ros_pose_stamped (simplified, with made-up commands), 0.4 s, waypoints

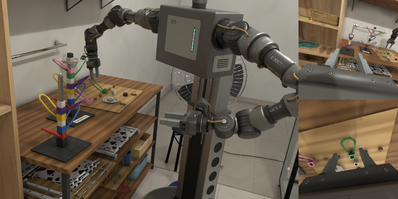R 166 -783 113, -8 11 -99, -79 -61 0, 64. L 379 235 267, 57 -82 -8, -82 -57 0, 54. Base. Camera 1026 981 703, -57 -75 -35, -81 58 8
right_pose: {position: {x: 0.1662, y: -0.7825, z: 0.1127}, orientation: {x: -0.895, y: 0.441, z: 0.061, w: 0.032}}
right_gripper: {position: 0.0639}
left_pose: {position: {x: 0.3794, y: 0.2351, z: 0.2674}, orientation: {x: 0.651, y: -0.340, z: 0.602, w: 0.312}}
left_gripper: {position: 0.0539}
base: {forward: 0.0000, left: 0.0000, turn_left: 0.000}

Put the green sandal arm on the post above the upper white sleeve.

right_pose: {position: {x: 0.1598, y: -0.7820, z: 0.0591}, orientation: {x: -0.890, y: 0.450, z: 0.065, w: 0.031}}
left_pose: {position: {x: 0.3795, y: 0.2356, z: 0.2673}, orientation: {x: 0.651, y: -0.340, z: 0.602, w: 0.312}}
base: {forward: 0.0003, left: 0.0000, turn_left: 0.000}
